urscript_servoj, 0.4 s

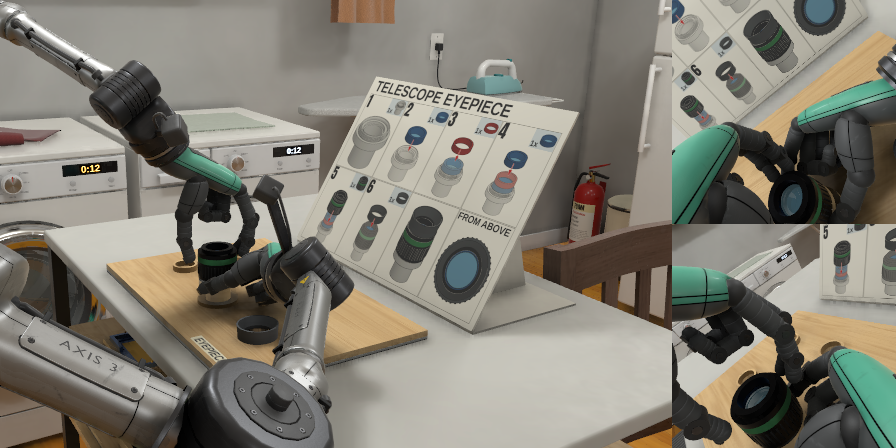R joints 60 35 -64 93 -70 38 -162, 489 78 42, -46 77 -44, 86 51 0, 25, tips 15 20 124, 15 77 125, 7 45 63, -10 43 56, -22 42 51. L joints 132 41 -121 121 70 -61 83, 489 84 82, -2 0 -100, -100 7 2, 54, tips 15 -12 125, 24 -82 126, 6 -81 125, -10 -40 66, -21 -39 59. Torso joints 224. Camera 44 -739 398, 59 76 -29, 80 -60 3
servoj([1.0533, 0.6111, -1.1189, 1.6211, -1.2212, 0.6656, -2.8209]) # right
rq_move(187) # right
set_thumb([0.015, 0.020, 0.124]) # right
set_index([0.015, 0.077, 0.125]) # right
set_middle([0.007, 0.045, 0.063]) # right
set_ring([-0.010, 0.043, 0.056]) # right
set_little([-0.022, 0.042, 0.051]) # right
servoj([2.2993, 0.7120, -2.1185, 2.1194, 1.2149, -1.0602, 1.4442]) # left
rq_move(110) # left
set_thumb([0.015, -0.012, 0.125]) # left
set_index([0.024, -0.082, 0.126]) # left
set_middle([0.006, -0.081, 0.125]) # left
set_ring([-0.010, -0.040, 0.066]) # left
set_little([-0.021, -0.039, 0.059]) # left
set_torso([0.224])

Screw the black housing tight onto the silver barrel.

servoj([1.0530, 0.6108, -1.1190, 1.6211, -1.2218, 0.6644, -2.8217]) # right
rq_move(228) # right
set_thumb([0.015, 0.038, 0.120]) # right
set_index([0.017, 0.060, 0.122]) # right
set_little([-0.021, 0.042, 0.051]) # right
servoj([2.2575, 0.3870, -2.0667, 1.9002, 1.4488, -1.5544, 2.2162]) # left
rq_move(109) # left
